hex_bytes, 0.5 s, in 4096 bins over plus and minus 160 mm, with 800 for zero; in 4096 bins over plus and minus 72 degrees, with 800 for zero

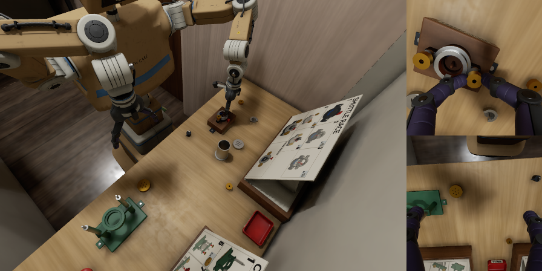R -178 546 351, 0 100 0, 72 0 69, 126, tips 0 -74 146, 0 74 147. L 160 748 629, 0 100 0, 27 0 96, 14, tips 0 16 145, 0 -15 146. Base. Camera 832, 5 85 53, 100 -6 0

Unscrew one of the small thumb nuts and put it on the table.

8008008008008008000008008008008008008007FA7FD7E97FC8013F3FFF800800800800800800800800800
